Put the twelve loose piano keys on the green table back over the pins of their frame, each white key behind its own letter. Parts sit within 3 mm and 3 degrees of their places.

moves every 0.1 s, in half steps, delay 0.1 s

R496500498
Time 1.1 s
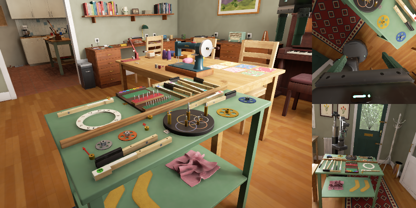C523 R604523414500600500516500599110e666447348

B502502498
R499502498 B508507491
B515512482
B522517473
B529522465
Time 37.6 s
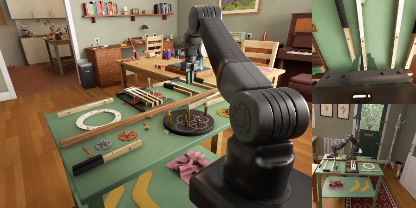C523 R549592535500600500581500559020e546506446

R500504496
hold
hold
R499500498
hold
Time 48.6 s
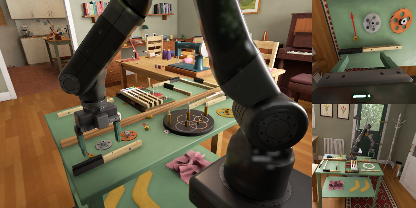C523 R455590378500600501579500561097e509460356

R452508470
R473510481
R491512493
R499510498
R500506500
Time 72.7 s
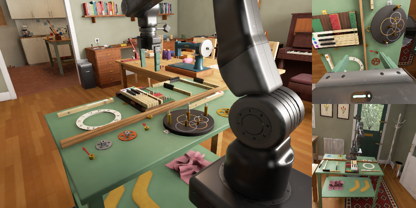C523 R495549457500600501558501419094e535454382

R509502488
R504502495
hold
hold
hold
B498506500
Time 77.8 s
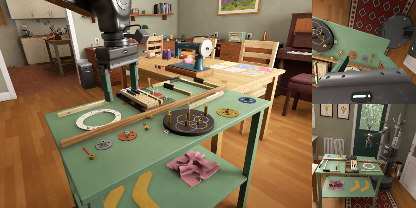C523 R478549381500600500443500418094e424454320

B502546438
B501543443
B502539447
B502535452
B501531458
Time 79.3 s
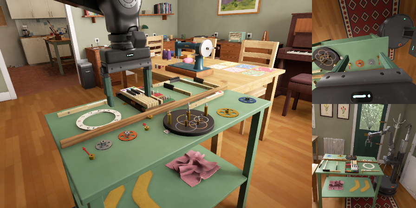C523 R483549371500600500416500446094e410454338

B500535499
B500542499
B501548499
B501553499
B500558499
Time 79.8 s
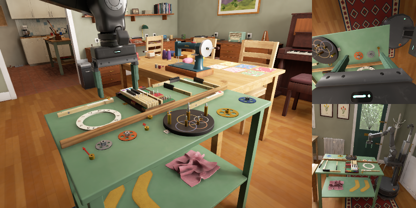C523 R472549389500600500416500446094e398454355

B500562500
B500565500
B500567500
B500568500
B500569500
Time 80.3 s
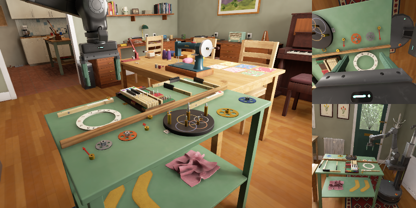C523 R453549418500600500416500446094e378454383

B500568500
B500566500
B499564500
B499560499
B499555499
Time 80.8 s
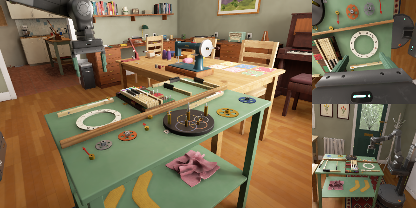C523 R434549449500600500415500447094e358453414

B500550499
B500544499
B499538499
B499530499
B499523499
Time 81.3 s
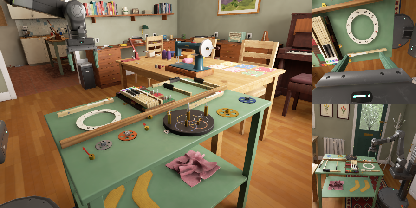C523 R420549472500600500415500447094e343453436

B500515499
hold
B500503497
B500505492
B500511485
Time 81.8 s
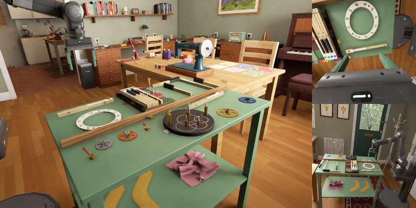C523 R416549477500600500415500447094e339453442

B500517479
B500522472
B501526466
B502530461
B503534455
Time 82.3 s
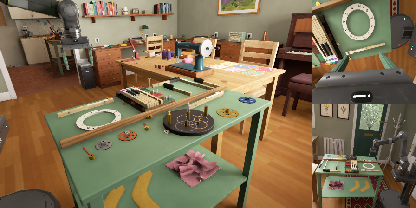C523 R413548474502600500410501455094e337453447

B504538449
B504542444
B504545438
B504548433
B503551430
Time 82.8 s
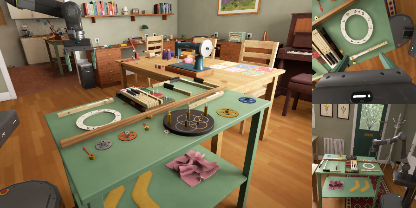C523 R417550471500600499403500475094e335454457

B503554427
B502556424
B502557421
B503559419
B503559418
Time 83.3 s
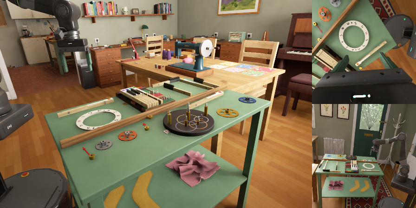C523 R415549460501600500400501503094e333453472

B504560418
B505562418
B505562418
B505560418
B505558420
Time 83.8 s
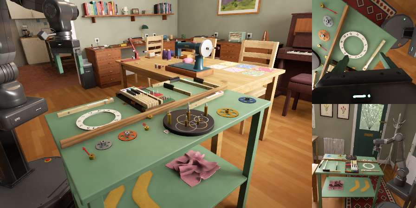C523 R411549452500600500406500535094e338454489

B504557422
B504556425
B504554427
B503551431
B504547435
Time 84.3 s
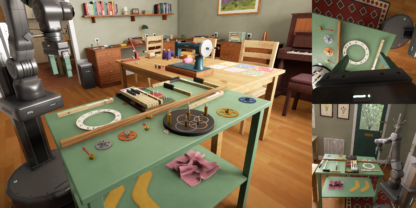C523 R405550445500600500421500561094e346454503

B503544440
B502541444
B501538449
B501534455
B501529461
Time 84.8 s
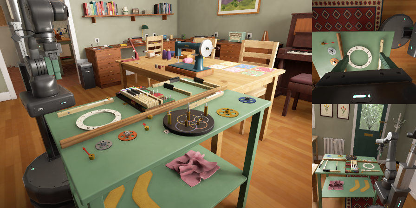C523 R399550442500600500437500577094e354453513

B500524466
B500520473
B500516480
B500511486
B500505492
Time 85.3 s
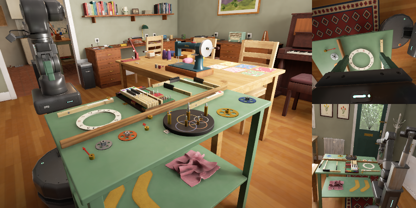C523 R396550440500600500446500584094e360453517

B500504498
B501511500
B502524500
B504538500
B505548501
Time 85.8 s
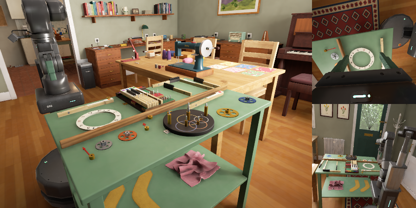C523 R399550442500600500448500585094e365453519

B505555501
B505559500
B505561500
B505560500
B505556500
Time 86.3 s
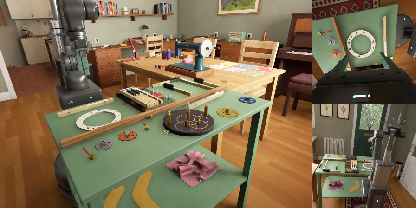C523 R427550456500600500447500585094e392453533

B505549500
B505540500
B504529500
B503517499
hold
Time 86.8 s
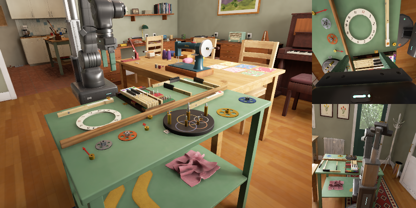C523 R449549468500600499447501585094e415453545

hold
hold
hold
hold
hold
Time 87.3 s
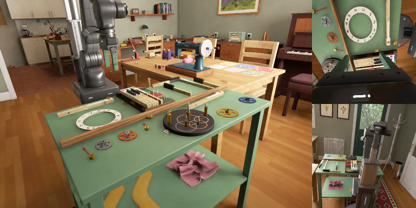C523 R451549468500600500447500585094e416453545

hold
B501497502
B503487511
B505475521
B507469525
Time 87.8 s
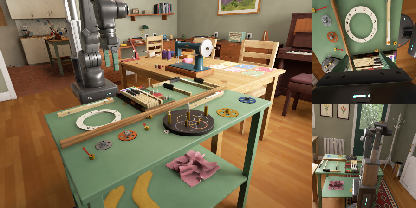C523 R451549468500600499445500584094e415453543

B506475520
hold
hold
hold
hold
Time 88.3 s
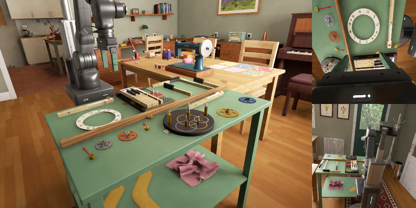C523 R450549465500600500442500581094e411453538

hold
R503502498
R513502506500496500500
R526502517500490500500
R550502533500482500500
R573502547500474500500
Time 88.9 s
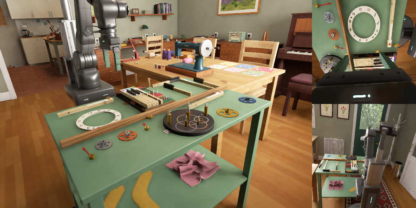C523 R453549467500600499439500579094e412453538

R592504559500466500500
R604504568500462500460
R609502573502460499460
R608502571502460499460
R608504571500460500500
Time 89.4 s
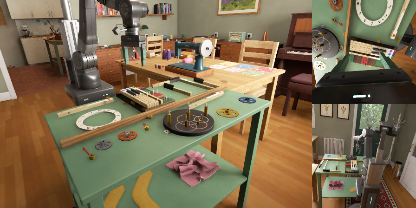C523 R478549484500600499417500555094e420454544

R608502571500460500460
R608502571502460499460
R608502571502462499466
R608502571502462499500
R608504571502460499500
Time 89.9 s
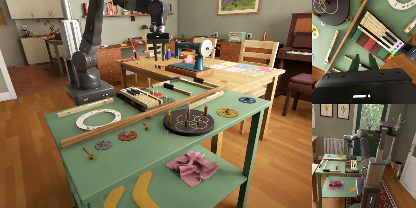C523 R508549505500600499402500520020e435459549

R608504571502460499500
R608504571500460500500
R607508569500460500500
R607518569502460499500
R605538570502462499500
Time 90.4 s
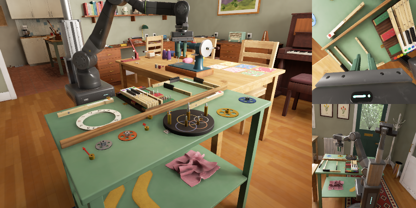C523 R538550525499600499402499482020e454471555

R605558570502462499500
R603574567502462499500
R594584560500466500500
R573588547499474498500
R551586530501482497500
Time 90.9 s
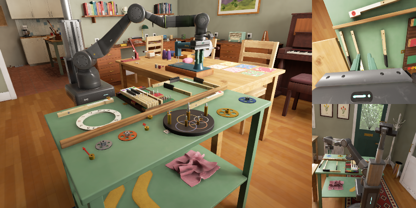C523 R566566545499600500415499448020e478496563

R527578514502490499500
R509572504502496499500
R502552499
R500532496
R500514496
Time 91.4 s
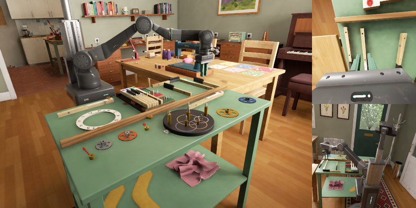C523 R573586550500600500420500440020e485508566

hold
hold
R501502497
hold
R502502496
R503502493
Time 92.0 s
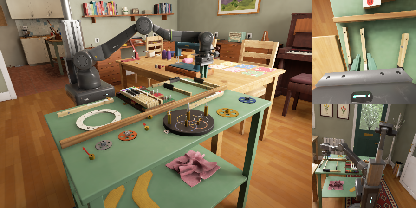C523 R573588550500600500420500440020e485509566

hold
hold
hold
R496498498
R493494500500498500500
hold
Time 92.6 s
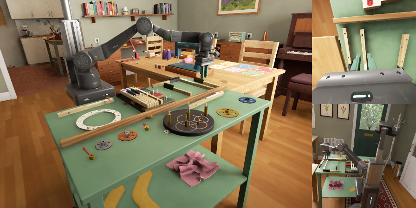C523 R573588549500600500420500440020e485509565

hold
hold
R499502498
hold
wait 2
R503502498500502500500
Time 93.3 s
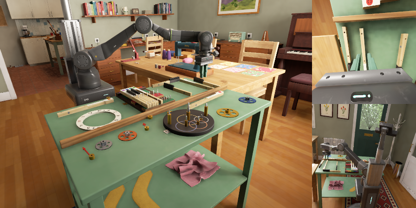C523 R572587550500600500420500439020e485508566

R503502498500504500500
R501502497500504500500
R501500497
hold
R501502497
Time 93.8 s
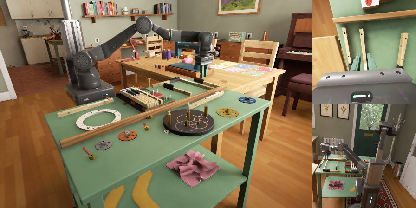C523 R573587550500600500419500441020e485508566

hold
R504506495500498500500
R507514491500496500500
R505528492
R502540496
R501548497
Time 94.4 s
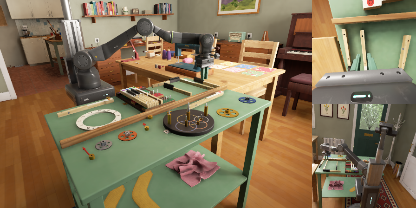C523 R574592549500600499420500440020e486511565

R501548497
R501536497
R501524497
R499514498
hold
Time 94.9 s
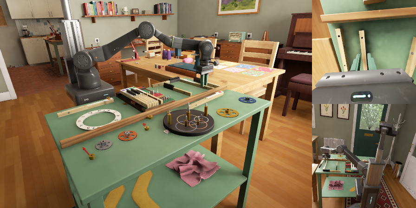C523 R574601549500600499420500440020e488515565

R501500497
R501500497502500499479
hold
hold
hold
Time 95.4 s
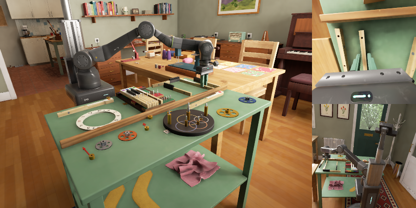C523 R574601549500600500420500440020e488515565

hold
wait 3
R501486497
R501466497
R496440493
R486424488
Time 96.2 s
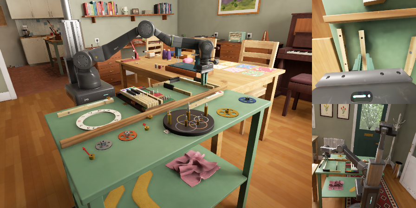C523 R574598549500600500420500440012e487513565

R467428476501500502500
R447448462
R428472445501502502500
R410492435
R401500429
